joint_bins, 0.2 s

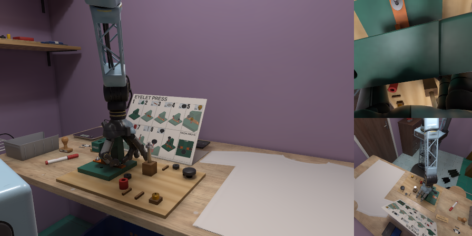R joints -33 60 10 85 -15 37 52, 639 484 45, 0 0 -100, 100 -3 0, 11, tips 0 -19 158, 30 100 174, 0 15 160, -30 105 172. Torso joints 695. Base. Camera 140 -244 405, 73 65 -21, 66 -75 0

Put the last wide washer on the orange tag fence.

128 129 128 128 128 127 128 0 128 128 128 128 128 128 128 127 127 128 128 128 128 128 128 128
